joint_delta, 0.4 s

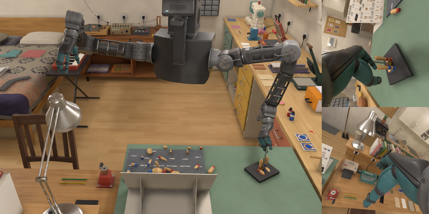R joints 107 79 -67 103 -93 95 -156, 479 -434 610, 0 0 -100, 100 0 0, 96, tips 15 -12 123, 21 106 124, 4 106 125, -13 107 122. L joints 6 111 -92 123 -75 -51 116, 207 546 123, 35 48 -81, -85 52 -6, 14, tips 15 -27 125, 15 -68 126, 6 -43 74, -10 -40 66. Torso joints 761. Base. Camera 1615 354 1186, -82 -25 -52, -29 96 0

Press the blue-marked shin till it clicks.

Rt500500500 L525541531519610589611499t500500500i500500500m500500500r500500499
